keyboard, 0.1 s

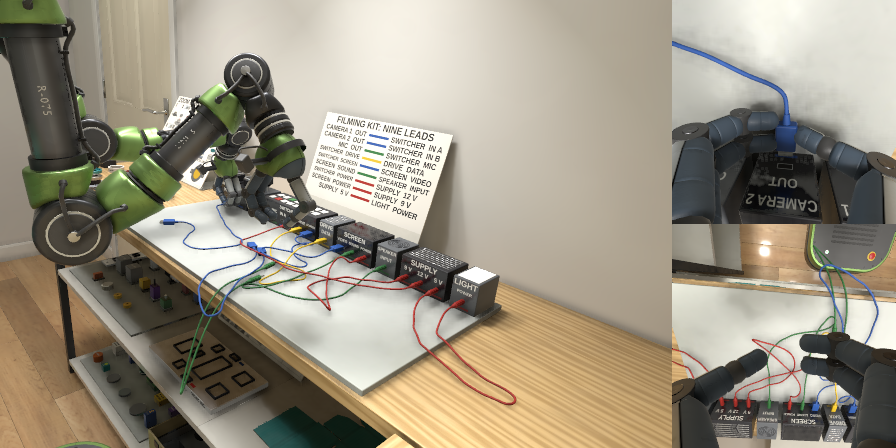R -78 271 757, 0 100 0, -81 0 58, 28, tips 0 -23 130, 12 22 131, -12 22 131. L -279 419 1304, 8 99 -7, -63 10 77, 13, tips 0 17 128, 12 -13 130, -12 -12 130. Base. Camera 447, 2 33 95, 100 -7 0

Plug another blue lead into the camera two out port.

L> d2 w2 x12
